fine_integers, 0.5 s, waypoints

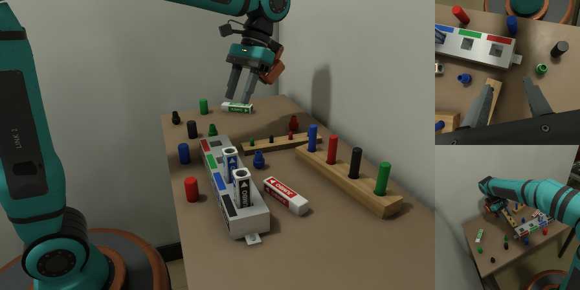R 562 -18 130, -47 -15 -87, -28 96 -1, 46. Camera 266 -667 402, 29 82 -49, 92 -38 -9
56216,-1802,12988,3704,-26012,1152,4572

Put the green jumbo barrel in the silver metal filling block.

64459,10663,10039,-7922,-26577,-1443,4572
